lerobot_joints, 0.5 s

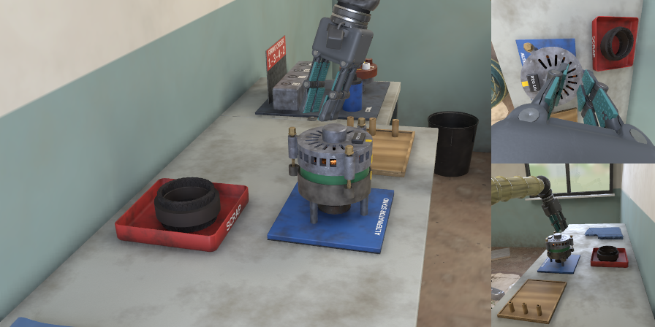R joints 121 42 75 106 98 78 12, 766 -128 981, 33 6 -94, 73 -65 22, 28. Torso joints 431. Camera 893 836 1318, 1 -91 -41, -100 2 -6
{"j1.pos": 121.0, "j2.pos": 41.9, "j3.pos": 75.2, "j4.pos": 105.6, "j5.pos": 98.2, "j6.pos": 78.3, "j7.pos": 12.0, "grip.pos": 25, "t1.pos": 430.9}

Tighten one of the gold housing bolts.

{"j1.pos": 117.5, "j2.pos": 39.8, "j3.pos": 77.7, "j4.pos": 98.3, "j5.pos": 102.8, "j6.pos": 84.6, "j7.pos": -46.7, "grip.pos": 25, "t1.pos": 430.8}
